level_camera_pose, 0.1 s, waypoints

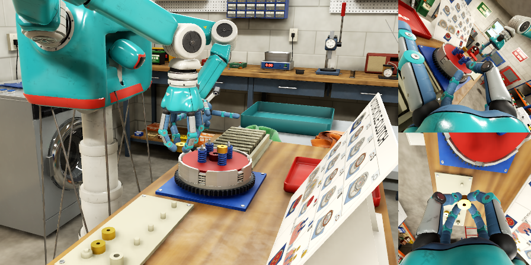R -32 247 759, -1 100 0, 50 0 -86, 20, tips 0 -16 122, 16 0 122, 0 17 122, -18 0 123. L 29 263 1064, 27 -1 -96, 1 -100 1, 12, tips 0 13 123, 96 0 109, 0 -13 123, -93 0 111. Base. Camera 1242, 0 28 96, 100 -2 0
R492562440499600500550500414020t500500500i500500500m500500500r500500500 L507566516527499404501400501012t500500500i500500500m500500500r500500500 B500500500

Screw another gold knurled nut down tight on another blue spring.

R498561447499600500578501438005t500508497i491500496m500489495r510500496 L507566516528499404501400501012r498500498
